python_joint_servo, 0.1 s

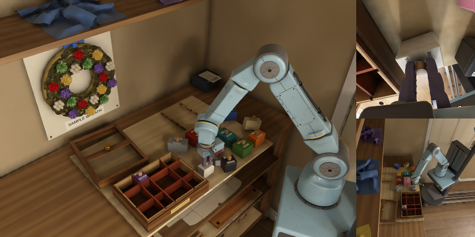R joints -1 33 5 120 -15 32 37, 491 37 77, -1 -1 -100, -56 -83 1, 14. Torso joints 531. Camera 243 956 1015, 29 -74 -60, -93 -37 0
arm.servo_j([-0.023, 0.578, 0.085, 2.097, -0.259, 0.552, 0.652])
arm.gripper.move(0.014)
torso.move(0.531)

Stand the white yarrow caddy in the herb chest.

arm.servo_j([-0.022, 0.567, 0.087, 2.096, -0.260, 0.566, 0.646])
arm.gripper.move(0.000)
